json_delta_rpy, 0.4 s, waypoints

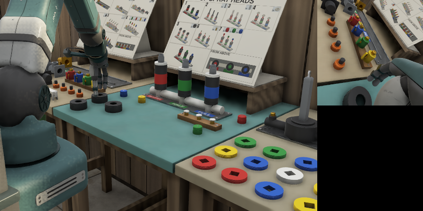R 606 313 44, 0 0 -100, 88 47 0, 77, tips 15 1 125, 23 93 126, 7 92 125. Base. Camera -337 -580 413, 78 53 -32, 57 -82 1

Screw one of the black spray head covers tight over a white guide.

{"arm": {"position": {"x": -0.6, "y": 0.7, "z": -20.2}, "rotation": {"roll": -0.2, "pitch": -0.2, "yaw": -0.4}, "grip": 0.69, "thumb": {"thumb_x": 0.1, "thumb_y": 5.5, "thumb_z": 0.0}, "index": {"index_x": 0.0, "index_y": -5.7, "index_z": 0.0}, "middle": {"middle_x": 0.0, "middle_y": -7.0, "middle_z": 0.0}}}
